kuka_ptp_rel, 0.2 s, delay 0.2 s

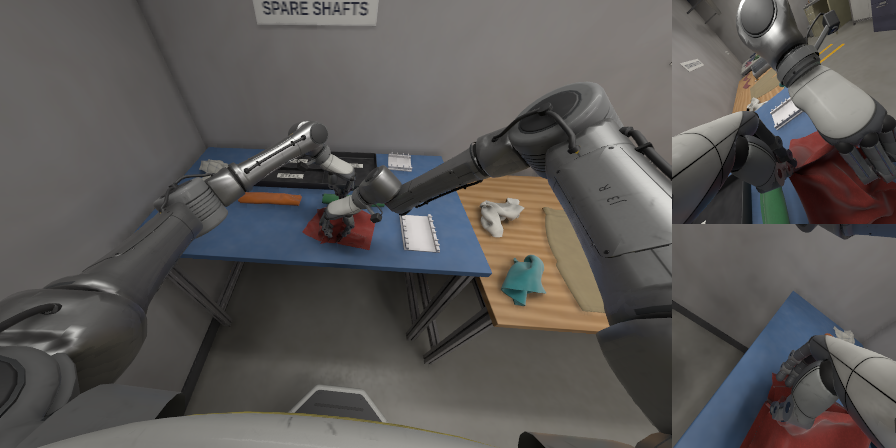R joints 95 31 -128 87 9 16 79, 605 44 58, 0 3 -100, 4 100 3, 30, tips 15 27 134, 25 73 135, 6 74 135, -11 74 132. L joints 63 29 -47 73 91 -72 -46, 720 36 119, 0 -4 -100, 0 100 -4, 0, tips 18 -47 132, 26 -53 135, 6 -44 131, -11 -51 131. Torso joints 833. Base. Head 5 48. Camera 137 7 630, 66 6 -75, 9 -100 0

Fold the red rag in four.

R: PTP_REL {A1 1.11, A2 0.75, A3 -0.13, A4 1.55, A5 -0.27, A6 -0.03, A7 0.28}
R: GRIP(30.3)
L: PTP_REL {A1 0.05, A2 0.19, A3 0.09, A4 0.41, A5 0.04, A6 -0.14, A7 0.32}
